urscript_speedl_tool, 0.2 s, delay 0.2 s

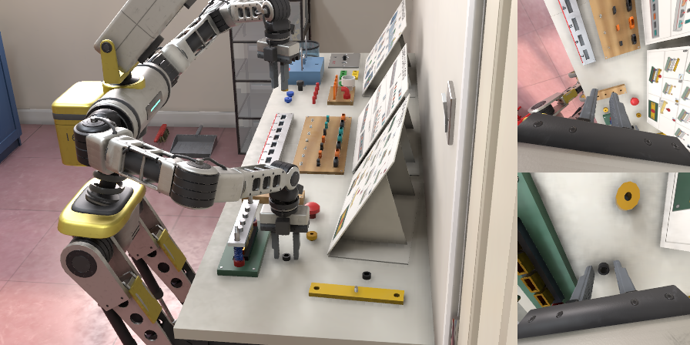R 15 971 1500, 0 100 0, 99 0 -17, 36. L 21 697 1927, 0 100 0, 77 0 -63, 23. Base. Camera 986, -2 45 89, 100 5 0

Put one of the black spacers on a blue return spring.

speedl(in_tool([0.000, 0.000, -0.002, 0.02, 0.04, 0.00]), a=5) # right
rq_move(255) # right
speedl(in_tool([0.000, 0.000, 0.000, 0.00, 0.00, 0.00]), a=5) # left
rq_move(202) # left
set_base([0.000, 0.000, 0.00])
